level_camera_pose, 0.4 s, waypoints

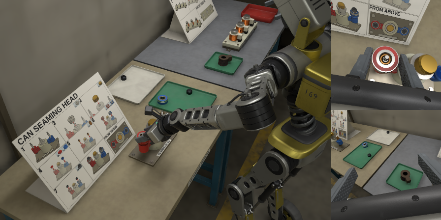R 478 681 1502, -93 34 -12, -17 -9 98, 110. L -88 882 905, -63 68 38, 51 -1 86, 47. Base. Camera 1004, -1 65 76, 100 1 0
R619670625407534488483491598110 L478721476437568538551499586047 B500500500

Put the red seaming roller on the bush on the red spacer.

L478723476437568538551499586037
